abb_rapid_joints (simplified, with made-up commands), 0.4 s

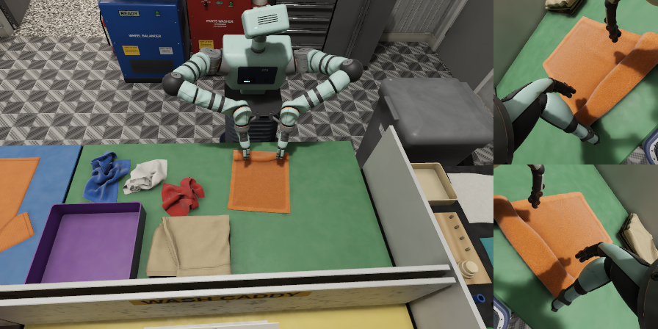R joints 112 55 -94 118 101 -79 108, 471 -72 881, -30 1 -95, 95 9 -30, 81, tips 13 -10 103, 18 87 104, 4 89 105. L joints 127 55 -113 118 101 -61 99, 471 88 881, -31 1 -95, -94 13 31, 81, tips 13 8 104, 18 -88 104, 3 -90 106. Torso joints 161. Base. Camera 1321 -165 1953, -58 7 -81, 6 100 5
T_ROB_R: MoveAbsJ [112.4,55.3,-94.4,117.7,100.9,-78.6,107.9], v10, fine, tool0;
T_ROB_R: g_MoveTo 80.6;
T_ROB_R: Set_thumb [12.7,-10.3,103.2];
T_ROB_R: Set_index [18.0,86.9,104.5];
T_ROB_R: Set_middle [3.9,88.9,105.0];
T_ROB_L: MoveAbsJ [126.5,55.4,-112.9,118.1,101.2,-60.9,99.2], v10, fine, tool0;
T_ROB_L: g_MoveTo 80.6;
T_ROB_L: Set_thumb [12.9,8.3,103.9];
T_ROB_L: Set_index [17.8,-88.3,104.4];
T_ROB_L: Set_middle [3.3,-89.8,105.5];
Set_torso [161.3];
Set_base [0.0,0.0,0.0];

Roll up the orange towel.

T_ROB_R: MoveAbsJ [109.9,53.6,-94.9,117.2,95.6,-76.9,110.5], v60, fine, tool0;
T_ROB_R: g_MoveTo 68.8;
T_ROB_R: Set_thumb [12.8,-1.1,104.5];
T_ROB_R: Set_index [18.0,78.3,105.3];
T_ROB_R: Set_middle [3.9,80.4,105.0];
T_ROB_L: MoveAbsJ [121.6,54.9,-110.6,114.7,100.1,-57.2,87.1], v60, fine, tool0;
T_ROB_L: g_MoveTo 70.6;
T_ROB_L: Set_thumb [12.8,0.5,104.5];
T_ROB_L: Set_index [17.8,-80.7,105.7];
T_ROB_L: Set_middle [3.3,-84.4,105.5];
Set_base [-0.1,-0.2,0.0];
